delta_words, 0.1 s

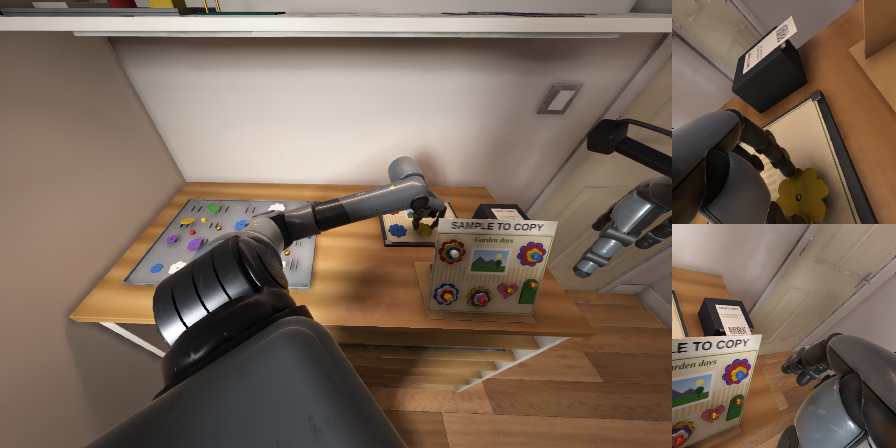R 360 235 197, 0 100 0, 81 0 59, 96, tips 17 -13 122, 29 106 123, 6 107 125, -18 107 121. L 277 491 499, 1 100 7, -97 3 -23, 21, tips 15 -20 124, 26 -71 126, 6 -45 64, -14 -43 56. Base. Head 54 44. Camera 535, 0 70 71, 100 0 0

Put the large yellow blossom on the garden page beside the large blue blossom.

R right 0 L down 1 close 15t502491499i499510497m500500500r500500500 B500500500
